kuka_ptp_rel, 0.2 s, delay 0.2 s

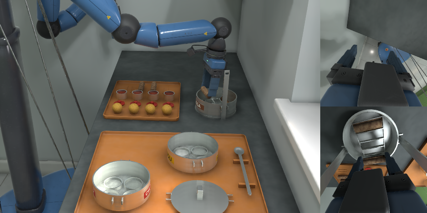R joints 0 38 57 0 -102 -4, 623 -214 907, -12 -1 -99, 8 -100 0, 64. L joints 32 -16 139 0 -113 -32, 303 356 967, 15 9 -99, 1 -100 -9, 94. Torso joints 740. Base. Camera 275 -1475 1494, 12 88 -45, 99 -13 0

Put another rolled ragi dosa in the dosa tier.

R: PTP_REL {A1 0.01, A2 0.69, A3 -5.39, A4 0.01, A5 4.69, A6 0.03}
R: GRIP(63.1)
